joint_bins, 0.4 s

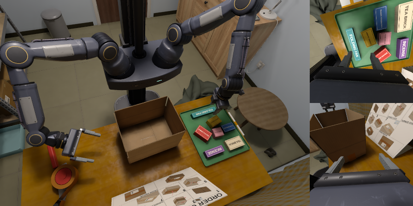R joints 70 54 34 85 21 62 52, 457 -359 155, 37 83 -42, 92 -40 0, 108. L joints 18 35 6 108 -38 39 90, 436 293 140, 0 0 -100, 95 -30 0, 56. Torso joints 565. Base. Camera 741 -224 918, -47 23 -85, 34 94 7

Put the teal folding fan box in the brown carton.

128 128 128 128 128 128 128 250 117 127 105 149 129 104 181 129 128 128 128 128
